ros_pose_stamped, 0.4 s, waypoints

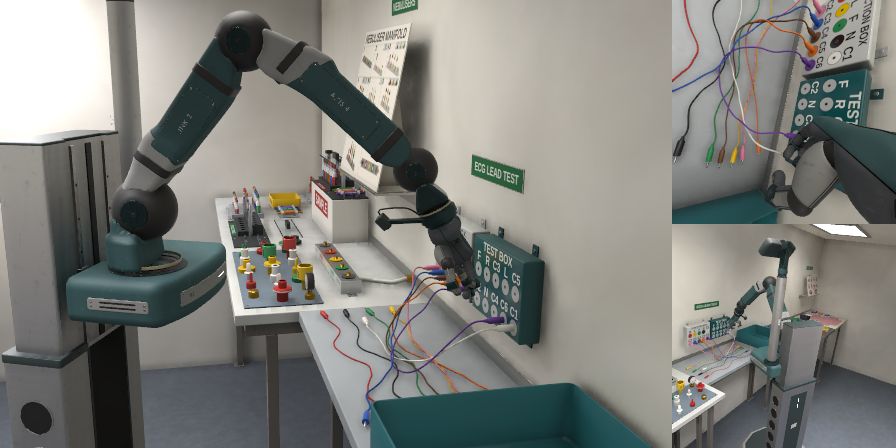R 622 50 194, 30 -54 -78, 37 83 -42, 12, tips 18 28 107, 18 66 108, 7 43 74. Base. Camera 652 -1091 575, -21 95 -22, 98 22 0
pose: {position: {x: 0.6221, y: 0.0502, z: 0.1940}, orientation: {x: 0.145, y: 0.934, z: -0.258, w: 0.203}}
gripper: {position: 0.0117}
thumb: {thumb_x: 0.0178, thumb_y: 0.0279, thumb_z: 0.1068}
index: {index_x: 0.0177, index_y: 0.0660, index_z: 0.1081}
middle: {middle_x: 0.0066, middle_y: 0.0433, middle_z: 0.0743}
base: {forward: 0.0000, left: 0.0000, turn_left: 0.000}

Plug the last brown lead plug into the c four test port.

pose: {position: {x: 0.6185, y: 0.0297, z: 0.1841}, orientation: {x: 0.283, y: 0.915, z: -0.214, w: 0.191}}
gripper: {position: 0.0115}
thumb: {thumb_x: 0.0177, thumb_y: 0.0280, thumb_z: 0.1068}
index: {index_x: 0.0172, index_y: 0.0662, index_z: 0.1075}
middle: {middle_x: 0.0066, middle_y: 0.0433, middle_z: 0.0745}
